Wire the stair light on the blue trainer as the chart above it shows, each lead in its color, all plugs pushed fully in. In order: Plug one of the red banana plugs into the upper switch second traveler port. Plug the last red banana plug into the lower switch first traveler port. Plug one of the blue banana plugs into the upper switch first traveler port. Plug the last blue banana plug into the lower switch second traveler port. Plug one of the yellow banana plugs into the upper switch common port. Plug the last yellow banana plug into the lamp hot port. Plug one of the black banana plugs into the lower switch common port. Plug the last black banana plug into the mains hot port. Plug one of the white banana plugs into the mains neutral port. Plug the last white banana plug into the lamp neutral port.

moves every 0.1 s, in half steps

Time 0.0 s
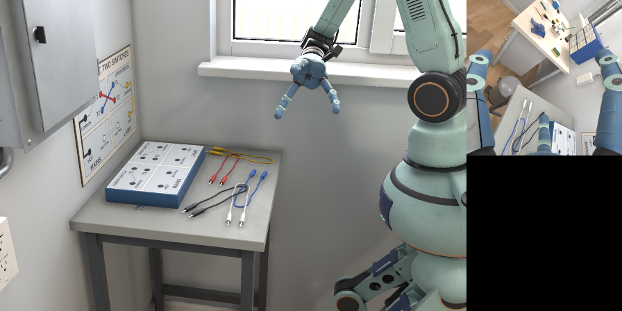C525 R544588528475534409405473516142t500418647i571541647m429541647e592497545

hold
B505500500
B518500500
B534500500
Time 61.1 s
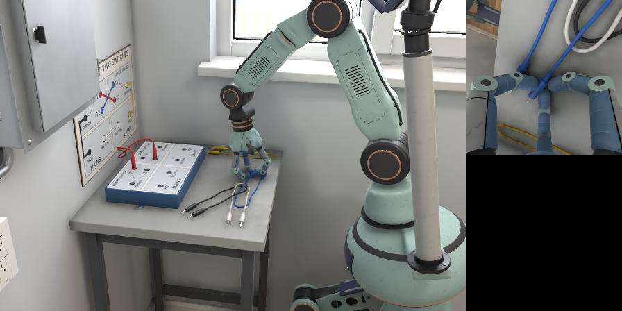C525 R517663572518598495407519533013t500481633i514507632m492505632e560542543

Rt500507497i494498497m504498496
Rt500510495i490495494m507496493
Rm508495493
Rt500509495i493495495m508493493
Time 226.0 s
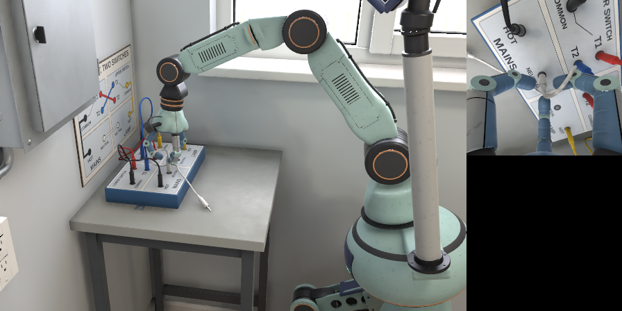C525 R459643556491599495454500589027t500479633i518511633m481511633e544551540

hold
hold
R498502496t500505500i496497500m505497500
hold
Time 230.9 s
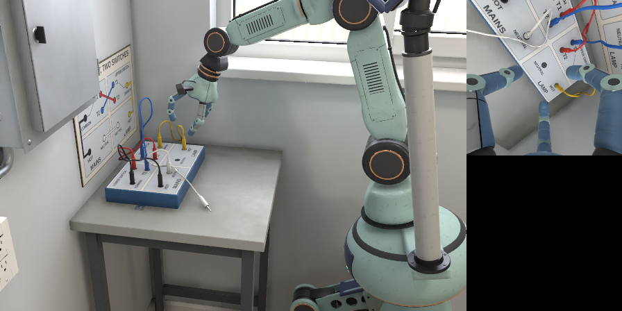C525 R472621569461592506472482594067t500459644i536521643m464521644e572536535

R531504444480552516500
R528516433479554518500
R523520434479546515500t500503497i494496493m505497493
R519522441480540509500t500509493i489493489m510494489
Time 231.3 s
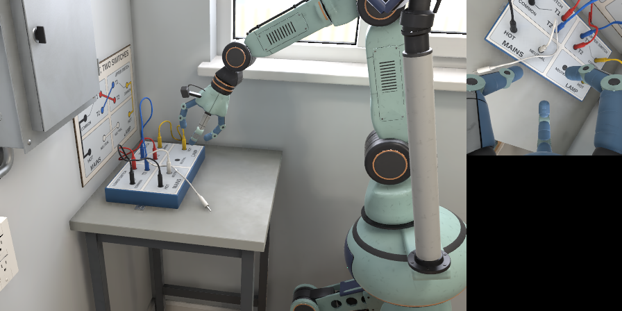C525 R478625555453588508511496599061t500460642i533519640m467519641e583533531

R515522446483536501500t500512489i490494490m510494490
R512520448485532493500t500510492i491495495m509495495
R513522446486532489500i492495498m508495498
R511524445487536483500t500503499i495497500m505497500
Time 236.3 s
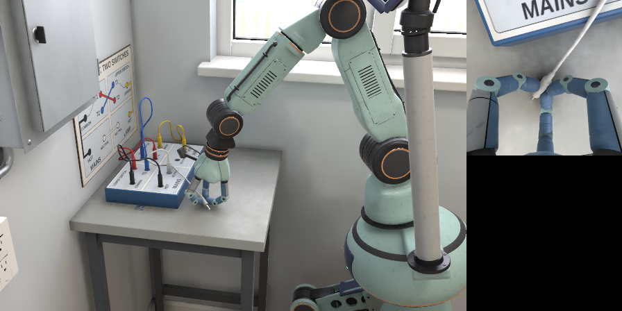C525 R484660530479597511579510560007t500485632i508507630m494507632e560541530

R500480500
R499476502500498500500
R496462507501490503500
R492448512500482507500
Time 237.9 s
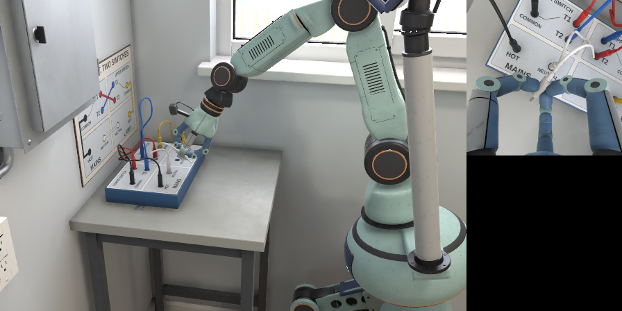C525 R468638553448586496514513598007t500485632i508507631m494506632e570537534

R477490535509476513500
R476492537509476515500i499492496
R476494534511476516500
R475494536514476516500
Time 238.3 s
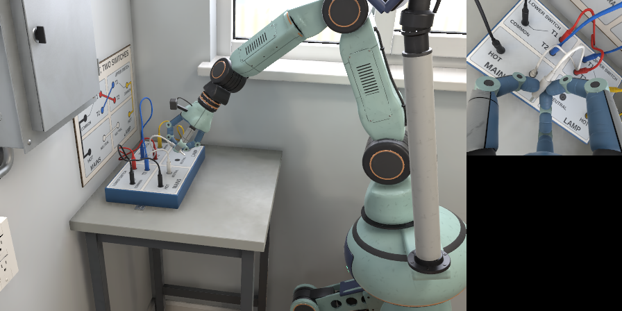C525 R462636561440580491494506600007t500485632i508507631m494506632e566538537

R476496537514474516500
R477500535514474516500
R476502534514476519500
R477506533516476520500
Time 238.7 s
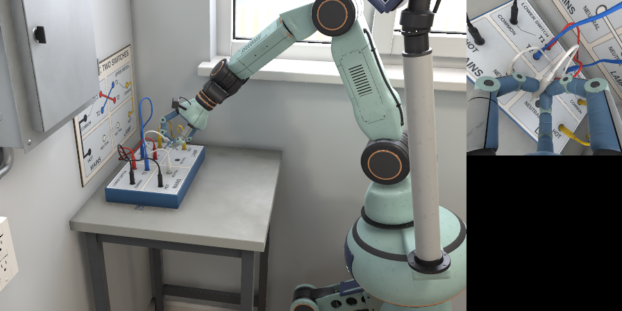C525 R457636569433573487475494597007t500485632i508507631m494506632e562541541

R482512529515478517500
R486518522513484513500
R491524514506490509500i500491496m502489494
R495530508502496504500
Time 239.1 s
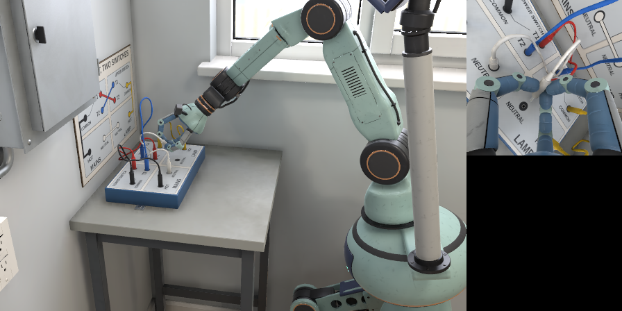C525 R454640573428568485466485593007t500484632i509506631m494506632e557544545

R497524505
R499516502t500509495i493495494m507493492
hold
hold
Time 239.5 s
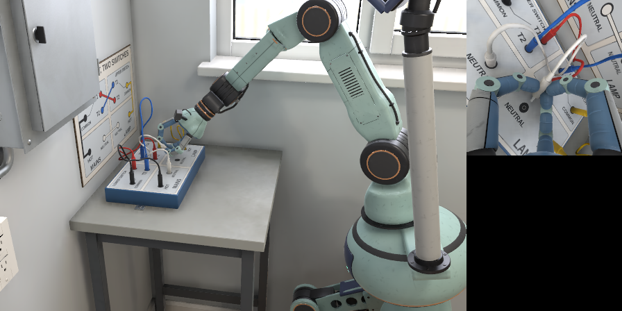C525 R453643573428568485466484593007t500485632i508507630m495507631e555545546

hold
hold
R512506500501496506500
R521510501502496511500
R517510504502498508500
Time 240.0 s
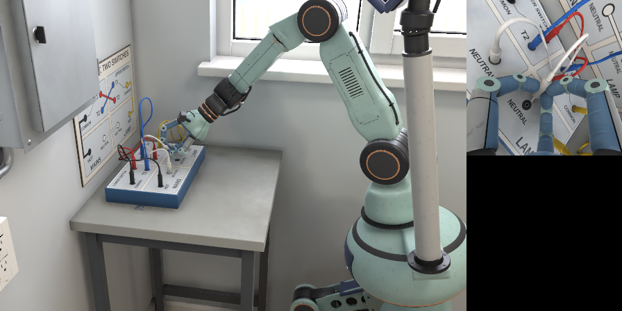C525 R455644573426566485465483592007t500485632i508507630m495507631e555545547

R508510503
R503512499
R503514499
R503512499
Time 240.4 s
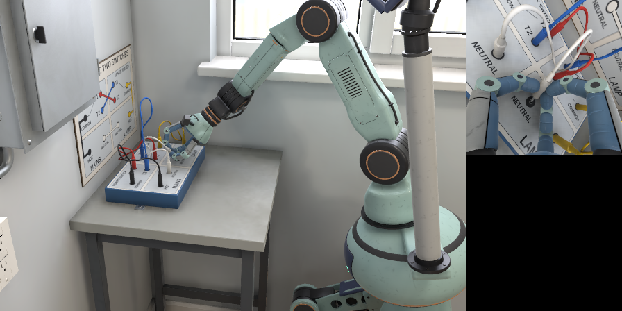C525 R457647574425564485465481592007t500485632i508507630m495507631e555546547

R502506501
R502502504496504495500
R507502507494508491500
R512500510493510489500
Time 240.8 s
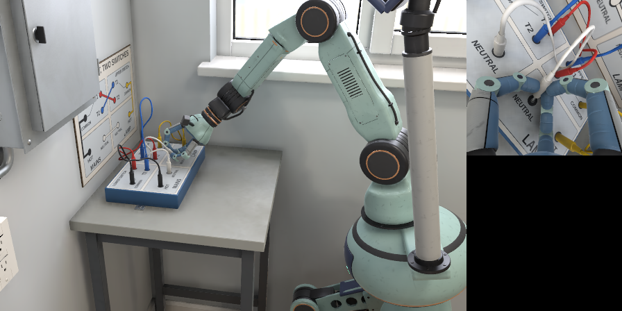C525 R457647574426566485467484593007t500485631i508507630m495507631e555546547

R516500515492512486500
R516500515491512485500
R511502512490512486500
R507506507491510487500
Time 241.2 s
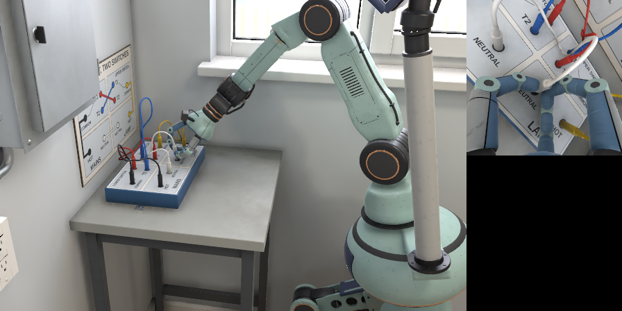C525 R461647576432572486474494596007t500484632i508507630m496508630e556545547

R504508505494510487500
R501510503495508490500
R499510502497506493500
hold
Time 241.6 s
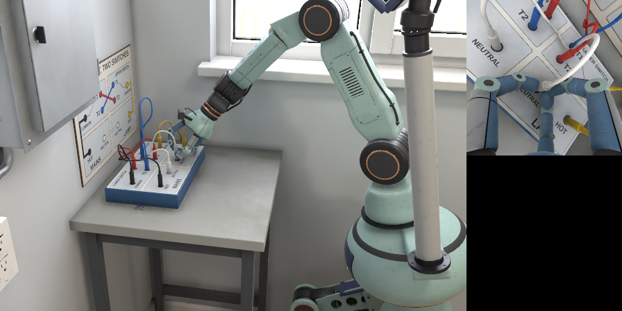C525 R461648577436576487480500598007t500484632i508507630m496508630e556545547

hold
hold
R500502500t500507496i496496497m504494496
R500498500499500497500t500502499i498498499m501498499
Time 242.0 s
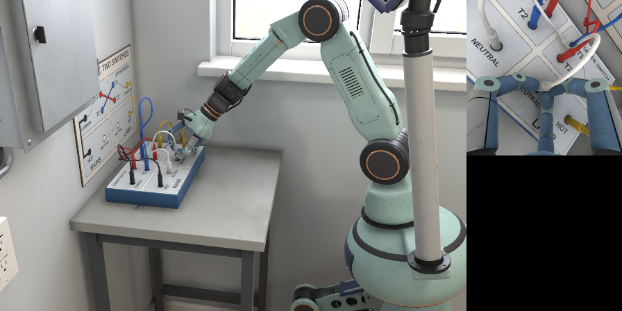C525 R461648577437576487480500598007t500484632i508507630m496508630e556545547

R500496500t500499500i501500500m499500500
R500494500502500494500t500496500i503502500m497502500
R498484496504500483500t500495500i505502500m496503500
R497476498505500473500t500493500i509503501m490504501
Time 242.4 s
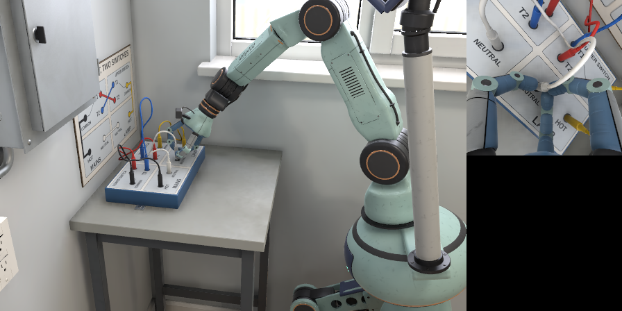C525 R461647576442581488480501598013t500481633i510509630m493509631e556544546

R497480501507500467500t500497500i508502502m490502502
R497488501507500462500m491501502
R498494499507500462500t500502500m495500501
R498496499509500460500
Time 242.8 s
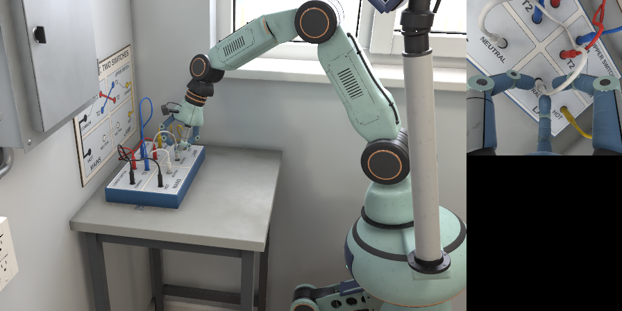C525 R462644576466594492480501598026t500478633i518510632m483511632e552547545

R499496497509500460500t500501500i501500501
R499496497508500465500
R500498500505500477500
hold
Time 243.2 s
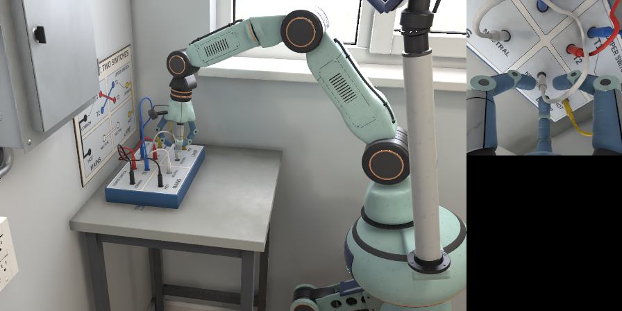C525 R462643577490599498480500598026t500479633i518510633m482511633e545552546

hold
hold
R499502497t500505500i496498500m504497500
hold
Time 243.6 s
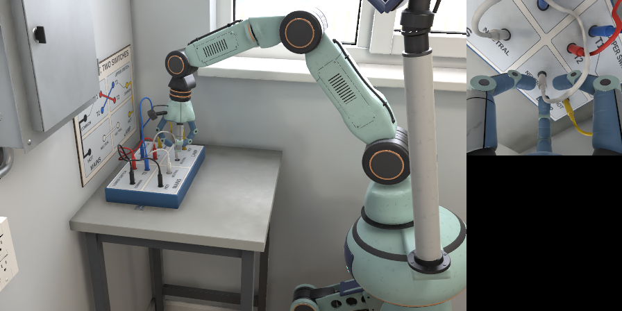C525 R463643577490599498480500598026t500479633i518510633m482511633e544552546

Rt500505500i496498500m504497500
R498500499t500504500i495497500m504498500
Rt500504500m504498500
Rt500504500i495497500m505498500
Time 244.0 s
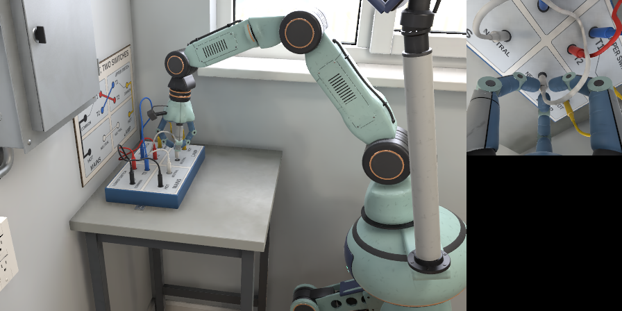C525 R462643576490599498480500598013t500486633i513507633m487507633e544552546

Rt500504500i495497500m505497500
Rt500505500i495497500m504497500
Rt500500499i499499499m501499499
R500504500t500503497i495497496m505497496
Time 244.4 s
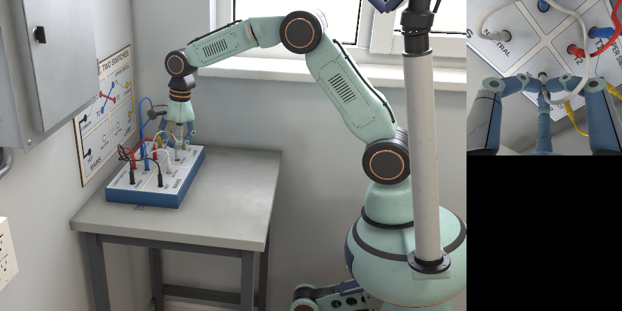C525 R462643576490599498480500598007t500488634i510506634m490506634e544552546

R502506501i495497495m505497495
R502506501
R502510501i496498497
R500516500i495498497
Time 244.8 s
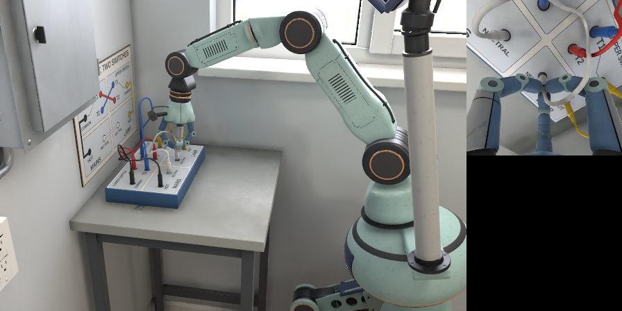C525 R463644576490599498480500598006t500488632i510505632m490506632e544552546

R500520500m505497496
R500524500t500504498i494497497m506496496
R500524500
R500520500t500505498i493496496m508495495
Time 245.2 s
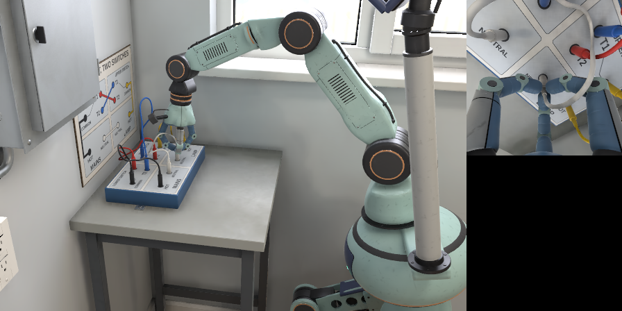C525 R463646576490599498480500598007t500488631i510505631m490506632e544553546

R500520500t500506497i492495495
Ri491495495m509495494
Rt500507497m510494494
Ri490494494m510494493
R500518500t500508496i489494493m511493492
R500508500
R500500500t500509495i488493492m512493491
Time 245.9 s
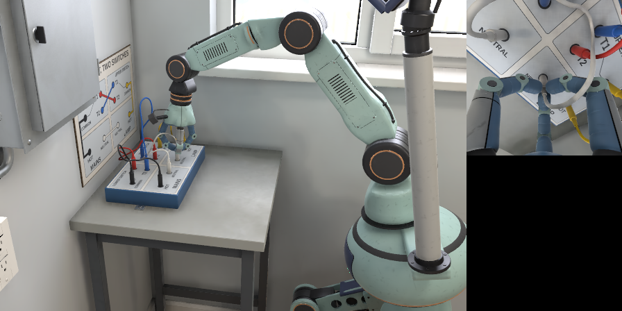C525 R463646576490599498480500598007t500488631i510505631m490506632e544553546

R500498500i487493491m513492490
R500496500t500507496i490494493m510494492
Rt500502499i496498498m504498498
Rt500499500i501501500m499501500
Rt500496499i503502499m497502499
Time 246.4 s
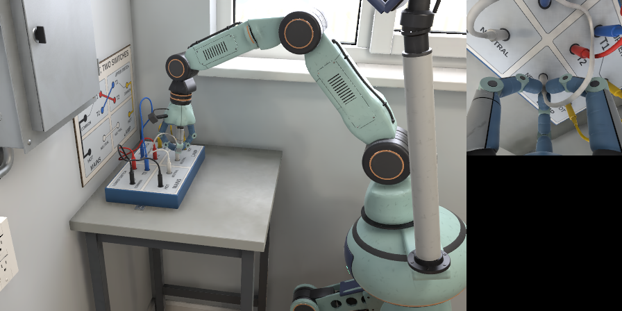C525 R463645576490599498480500598007t500488632i510506632m490506632e544553546

Rt500494500i505503499m495503500
Rt500484501i515508500m484509500
Rt500481506i524513512m476514512
Rt500479511m480511511
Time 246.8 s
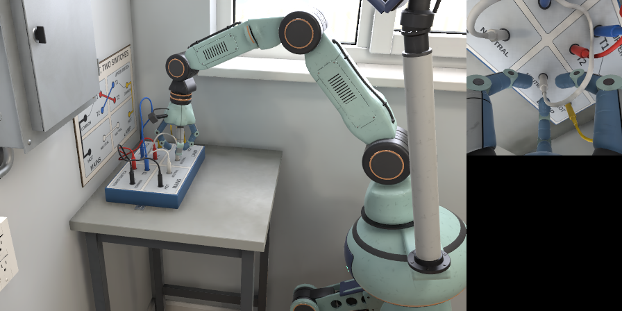C525 R463645576490599498480500598045t500471635i527515637m473516638e544552546

Rt500485510m487507509
Ri505504503
Rt500496503m498501501
Rt500498501
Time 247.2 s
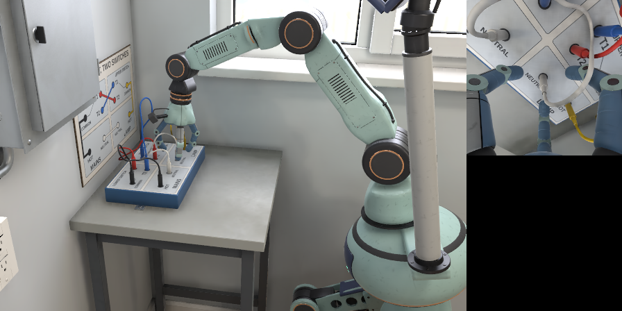C525 R463645576490599498480500598065t500459644i535521643m465520643e544552546

Rt500500499
Rt500500499
hold
R500498500
R500494500
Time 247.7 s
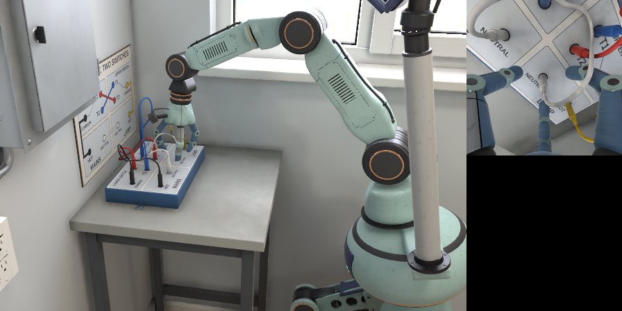C525 R463645576490599498480500598066t500459643i535521643m465520644e544552546

R502488501501500503500
R507480504502500504500
R516470512505500508500
R525462521508500514500
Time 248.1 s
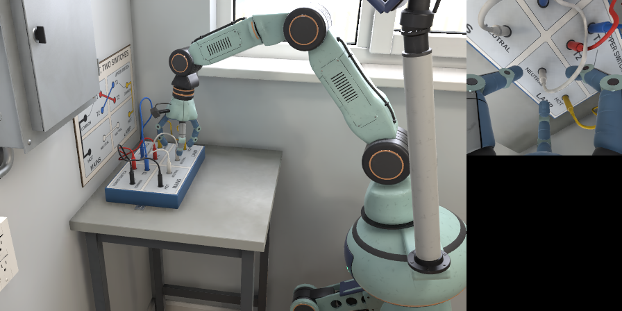C525 R464641578487599500480498598066t500459643i535521643m465520644e548549545

R536456530509500520500
R541450536511502524500
R546444539513502527500
R547442537513500527500t500494503i506503503m494503503
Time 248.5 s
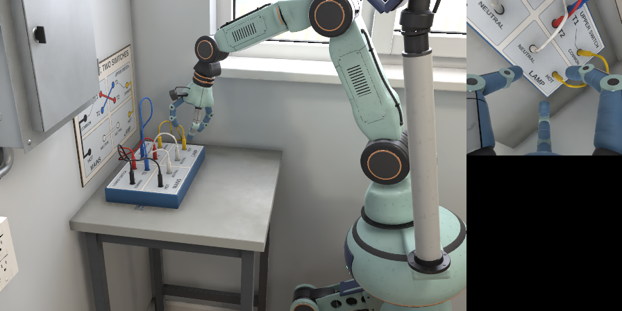C525 R472630585469595508482486597066t500459643i535521643m465520644e563540541

R541448517511490516500t500492503i507504503m493504503
R531454492512478508500i506503503
R517462459517462504500t500497501
R506470431521450504500
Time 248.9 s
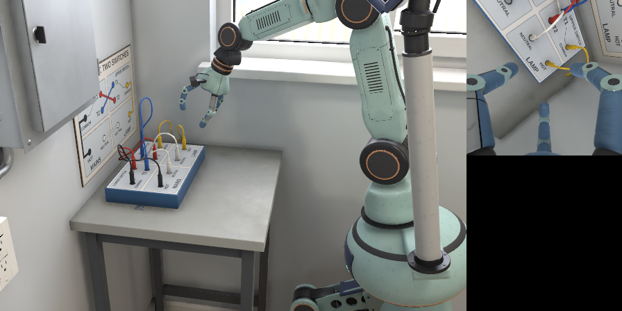C525 R479620585459591511472476593080t500452646i542524646m458524646e576535534

R499476412525444506500
R493482403526446507500
R489486401526448507500
R488488403525450506500
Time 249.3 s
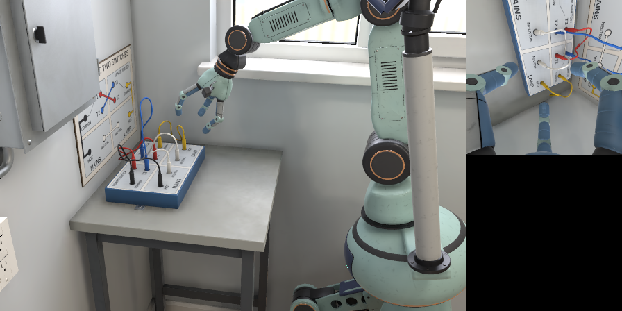C525 R478615563450586510437456564081t500451647i542524647m458524647e586533530

R490492415523454505500
R491496433521460504500
R493500451517470504500
R497504467511480505500
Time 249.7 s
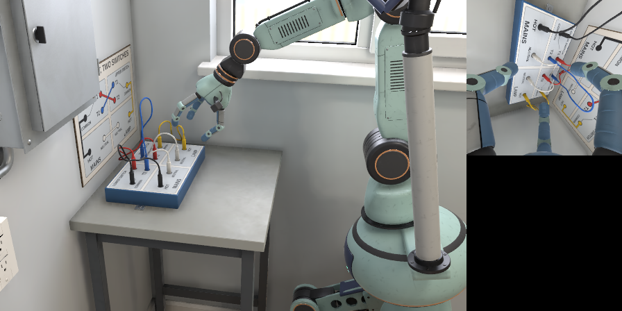C525 R476614548445583509424446535081t500451647i542524647m458524647e591532530

R497506482505490503500
R498508492502496501500
hold
hold
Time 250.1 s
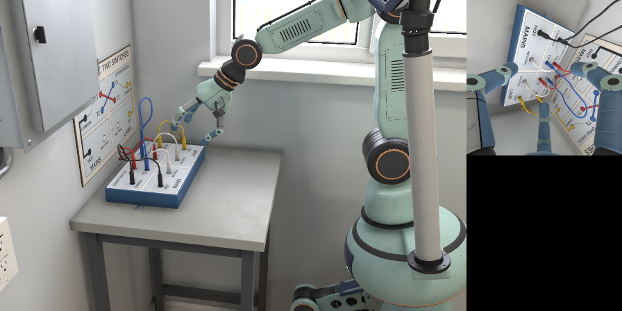C525 R475615545443582508423443529081t500451647i542524647m458524647e591532530

R501500498
hold
R500500500
hold
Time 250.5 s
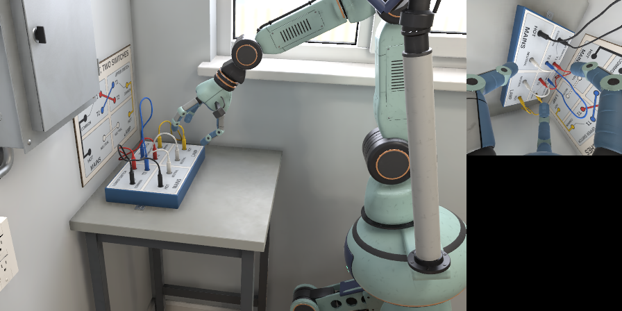C525 R475615545443582508423443530081t500451647i542524647m458524647e591532530

hold
hold
hold
hold
